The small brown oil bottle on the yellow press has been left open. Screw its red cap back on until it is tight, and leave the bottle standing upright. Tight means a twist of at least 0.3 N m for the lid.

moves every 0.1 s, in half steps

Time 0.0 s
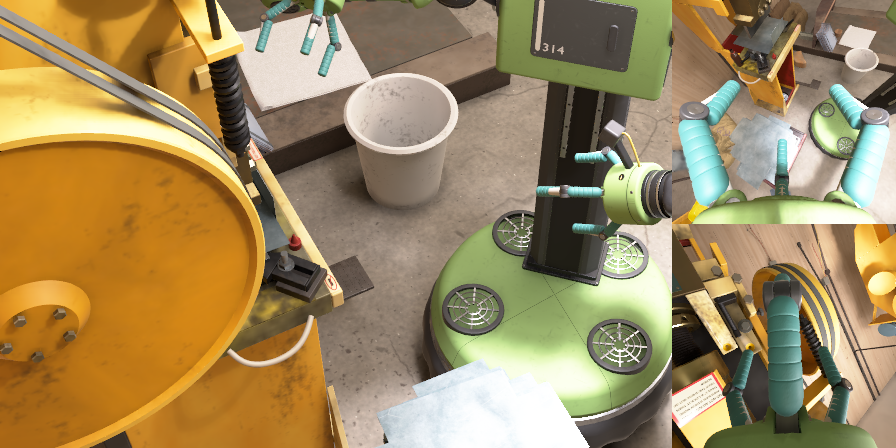C550 R467774560466550421592502461102e460800639 L561801514429550550541473587102e650812516

hold
R500502500 L500502500
R500510500e500510500 L500510500e500510500
R500522500e500522500 L500522500e500522500
R500538500e500536500 L500536500e500538500
R500550500e500550500 L500550500e500550500
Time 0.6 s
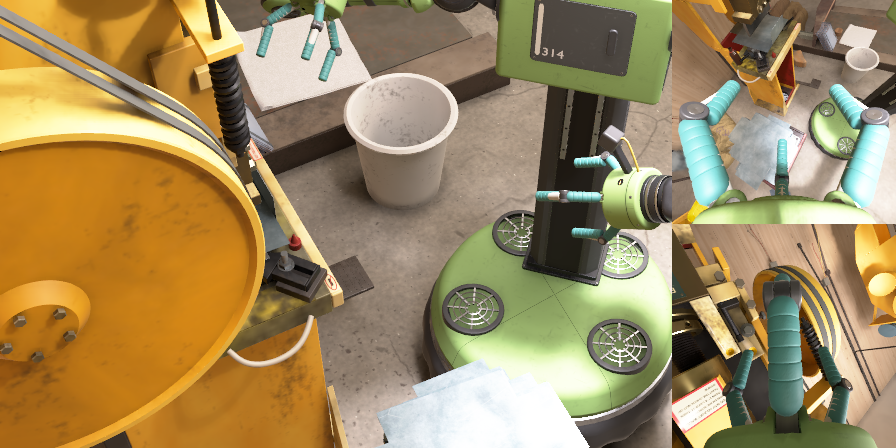C550 R467777560466550421592503462102e460803639 L561804514429550550541473587102e650814516

R500562500e501564498 L500562500e502560501
R500574500e502576496 L500574500e503566504
R500572500e502574496 L500572500e503566504
R500568500e501568498 L500568500e501564503
R500560500e500560500 L500562500e500560500
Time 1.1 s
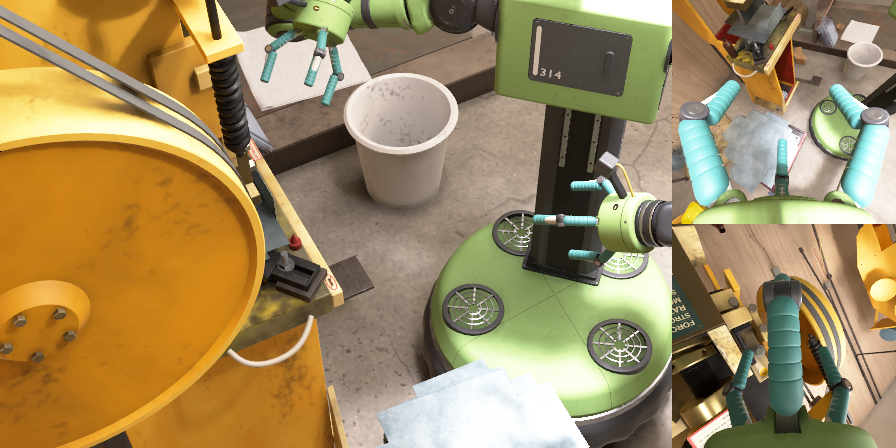C550 R467790560466550421592502462102e460816638 L561817514429550549541473587102e651826517

R500560500e500560500 L500560500e500560500
R500558500e500556500 L500558500e498558499
R500558500e500558500 L500558500e500558500
R500558500e500556500 L500556500e498558499
R500558500e500558500 L500558500e500558500
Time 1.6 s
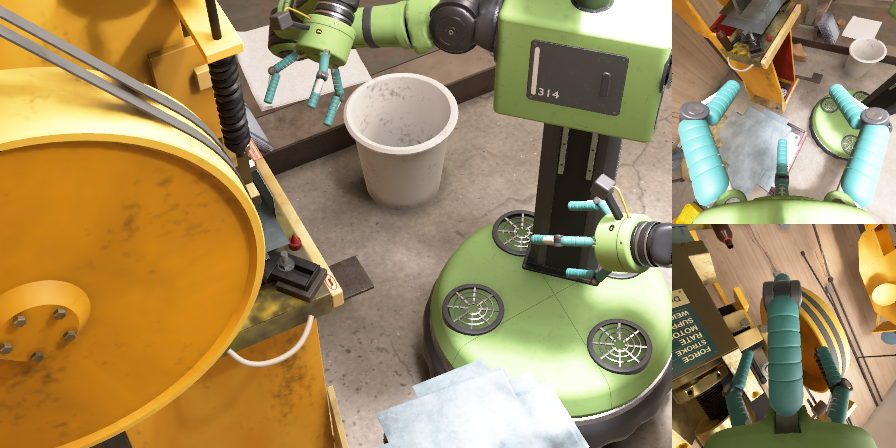C550 R467801560466550421592502462102e460827638 L561828514429550549541473587102e651837517

R500558500e500556500 L500558500e500558500
R500558500e500558500 L500558500e500558500
R500558500e500558500 L500560500e500558500
R500556500e500556500 L500556500e498556499
R500554500e500554500 L500554500e500556500
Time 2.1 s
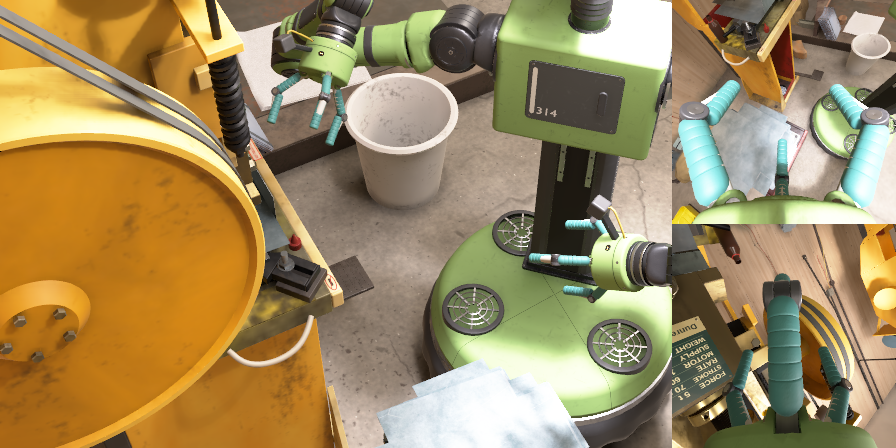C550 R467812560466550421592502462102e460838638 L561839514429550550541473587102e651849517

R500554500e500552500 L500552500e498554499
R500554500e500554500 L500554500e500554500
R500554500e500554500 L500554500e500554500
R500554500e500552500 L500554500e500554500
R500554500e499552502 L500554500e500554500
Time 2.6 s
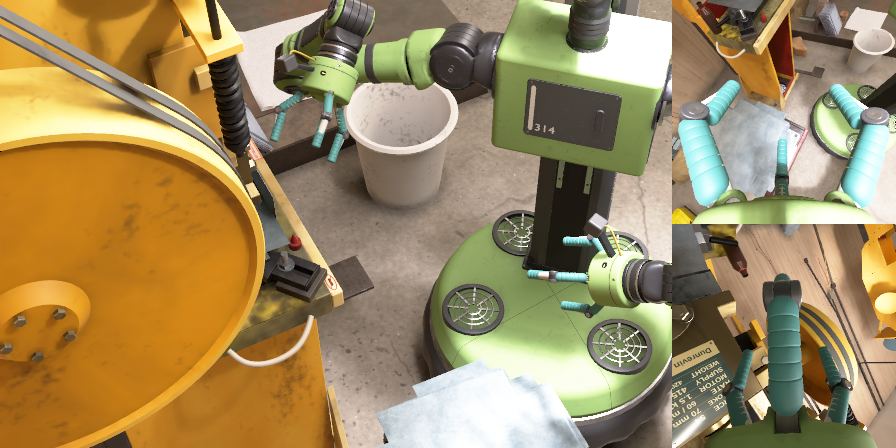C550 R467822560466550421592502462102e460848638 L561849514429550550541473587102e651859517

R500550500e498546504 L500550500e499552497
R500540500e497536505 L500540500e497546496
R500526500 L500528500e497532496
R500514500 L500514500
hold
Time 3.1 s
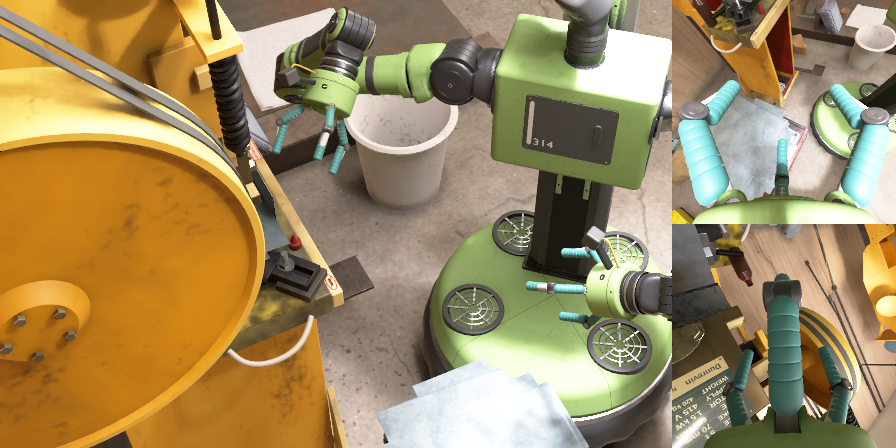C550 R467829560466550421592502461102e460854639 L561856514429550550541473587102e650867516

hold
hold
R504504495510490507460
R509506491521480517460
R513510486533470527460
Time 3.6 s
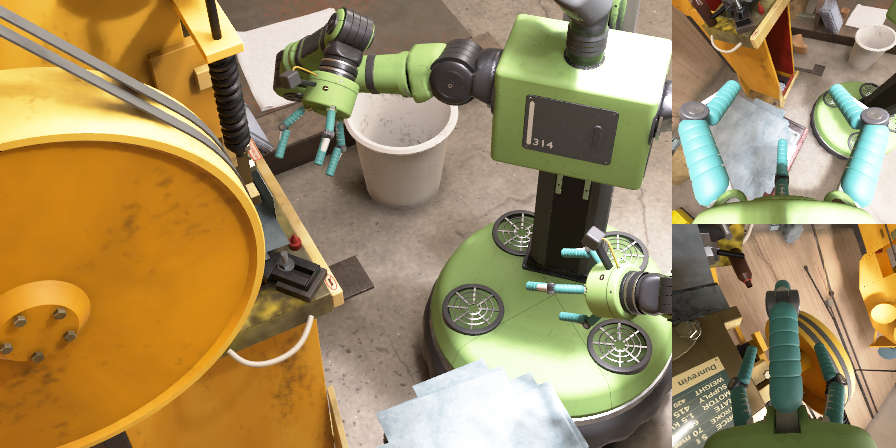C550 R468829559468553422594508467080e460853639 L561856514429550550541473587102e650867516

R517512484543462535460
R520514483548456539478
R520514481551452541500
R520514481551452541500
R520514481552452543500
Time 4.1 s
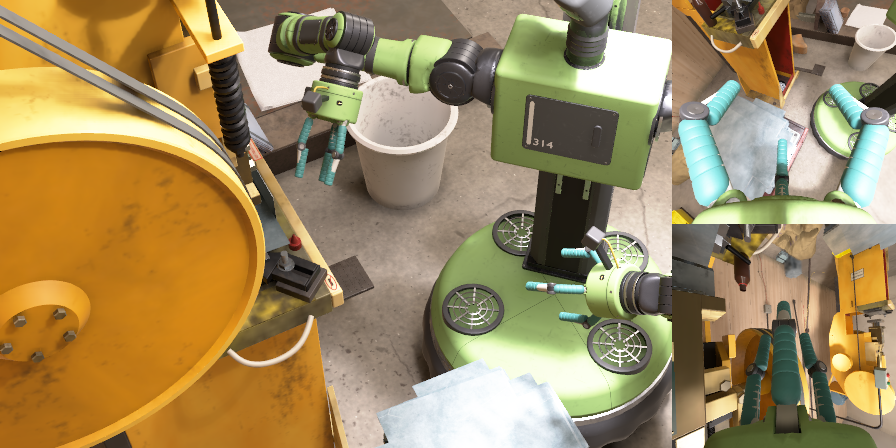C550 R471832556473569433592538502046e460836643 L561856514429550549541473587102e650867516

R520514481552450543500
R520512481552450543500
R520512481553450542500
R519512480553450542500
R515514478553450542500
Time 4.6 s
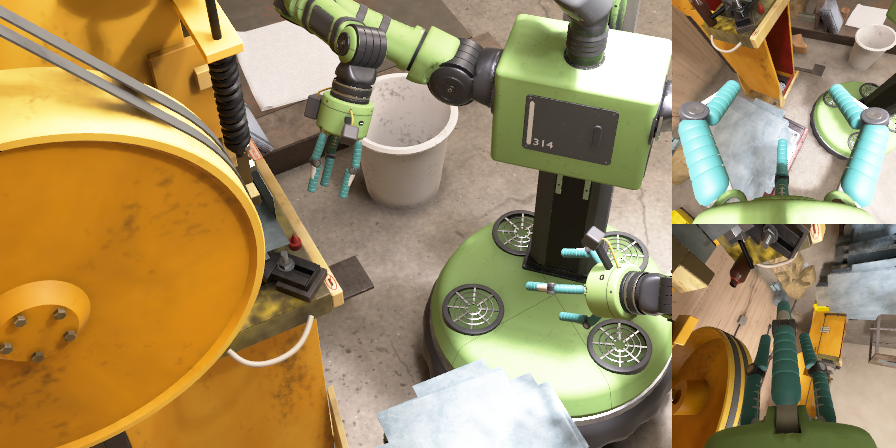C550 R475834552470582451571553546046e466811642 L561856514429550549541473587102e650867516

R509514478552450543500e535412446
R500514473552450543500e533424438
R493514470552450543500
R484514465552452543500
R476514462552452543500
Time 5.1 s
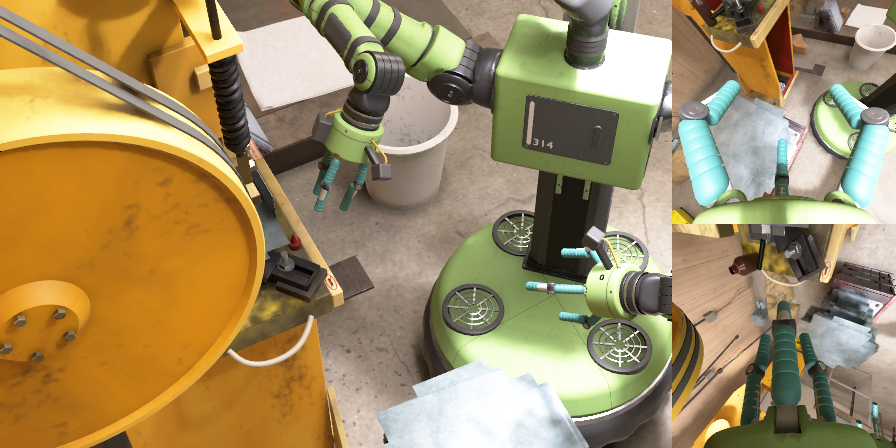C550 R474837547459586470536546581046e472795630 L561856514429550549541473587102e650867516

R468514460552452543500
R463516457553450542500
R461516457553450542500e518484422
R459516456553450542500e509498422
R459514456552450543500e500512422
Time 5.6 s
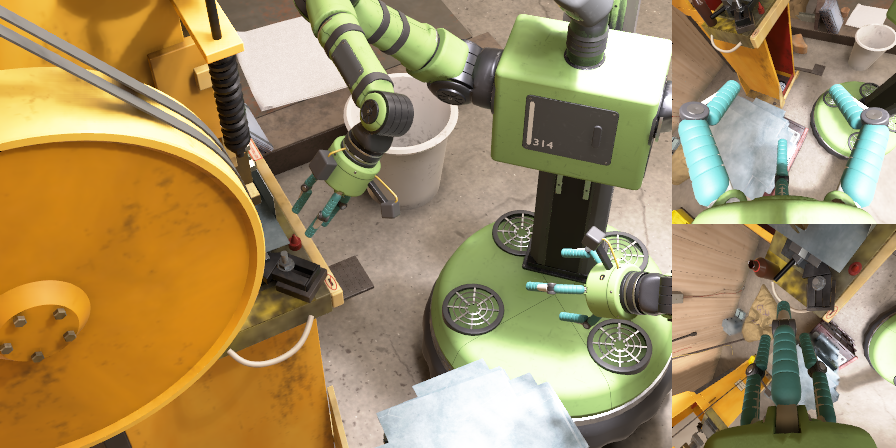C550 R467840539443581483497518598046e477789616 L561856514429550549541473587102e650867516

R458512455552450543500e500516427
R458514455552452543500e496522431
R456516454550452542500e497526438
R450520458548456539500e496524449
R442528463542460536500e488530461
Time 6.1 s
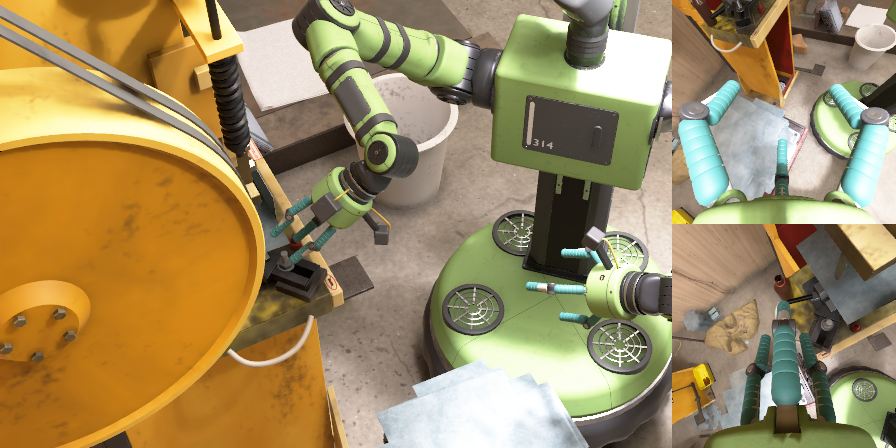C550 R459843530427567488467480592046e477793603 L561856514429550549541473587102e650867516

R437532469536466531500e480536472
R434538476530472526500e476538481
R429542485521480517500e474538494
R426546493513488511500e474536503
R431542500
